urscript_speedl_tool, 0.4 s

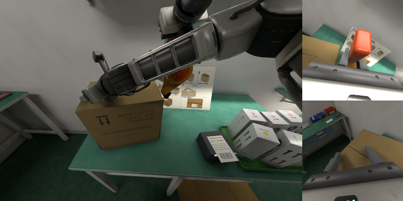R -219 224 314, -74 51 44, 51 0 86, 76. L 70 74 403, -9 65 75, 97 -12 22, 22. Base. Head 0 40. Camera 527, 0 64 77, 100 0 0

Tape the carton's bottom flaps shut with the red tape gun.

speedl(in_tool([0.000, 0.000, 0.000, 0.00, 0.00, 0.00]), a=5) # right
rq_move(79) # right
speedl(in_tool([-0.011, 0.002, 0.000, 0.00, 0.01, 0.07]), a=5) # left
rq_move(254) # left
set_base([0.000, 0.000, 0.000])
set_head([0.00, 0.00])
